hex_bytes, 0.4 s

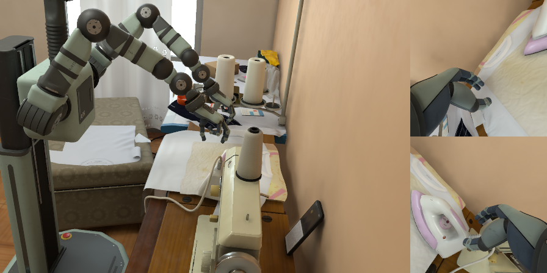R 63 602 1171, 7 100 -7, 98 -8 -18, 47, tips 13 10 104, 20 70 105, 5 70 105, -8 34 55. L 112 683 1493, 0 100 0, -100 0 10, 28, tips 13 -19 104, 20 -60 105, 5 -60 105, -9 -34 55. Camera 811, 3 45 89, 100 -6 0

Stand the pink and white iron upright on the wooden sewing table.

9639639B47B67E78416318008008008008008008008008008008008007827E58808008008009DE80080080080080080080080080080080080F
